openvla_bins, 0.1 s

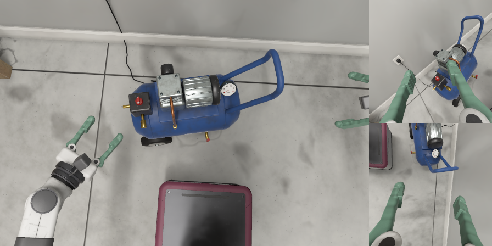R 381 -51 608, -27 -10 96, 25 -97 -3, 100. L -202 20 661, 42 -72 54, 84 53 5, 66. Camera 1352, 0 -19 -98

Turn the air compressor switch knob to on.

131 129 127 128 130 128 255 128 115 125 119 129 126 148
